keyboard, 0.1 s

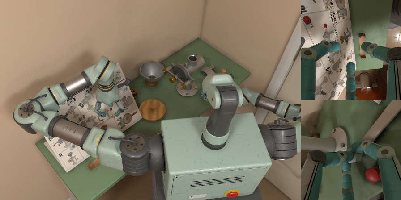R 276 1201 1004, -58 55 61, 37 84 -40, 10, tips 0 -3 137, 18 0 143, -18 -1 143. L -159 1017 743, 0 100 -1, 90 -1 -43, 45, tips 0 30 146, 26 -15 147, -26 -15 147. Base. Camera 1227, 0 79 62, 100 0 0

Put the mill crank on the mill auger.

R> r1 x10 thumb 0 -1 1
